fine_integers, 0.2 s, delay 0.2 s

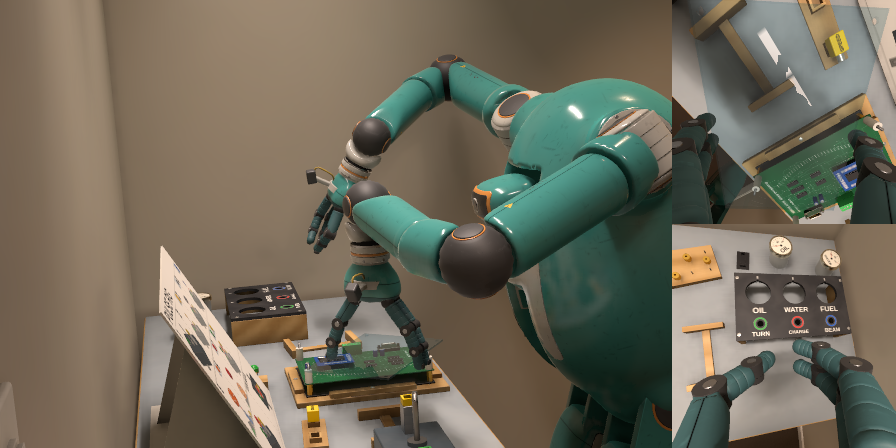R 406 -398 174, 47 -20 -86, -5 -98 20, 17, tips 0 -18 145, 12 17 147, -12 17 147. L 392 91 90, 1 0 -100, 80 -59 1, 126, tips 0 76 145, 12 -77 145, -12 -77 145. Base. Camera 673 1689 600, -14 -97 -18, -99 16 -7
40585,-39768,17370,28439,-47,7148,1741,0,-1767,14521,1151,1685,14670,-1151,1683,14652,39249,9076,8980,28021,14154,141,12610,0,7607,14462,1151,-7668,14495,-1152,-7658,14521,0,0,0

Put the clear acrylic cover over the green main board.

40617,-39767,17343,28447,-45,7153,1741,0,-1779,14520,1152,1694,14665,-1151,1653,14660,39277,3741,9037,30315,7918,85,12113,0,6418,14850,1151,-6708,14853,-1152,-6834,14797,16,-2,1
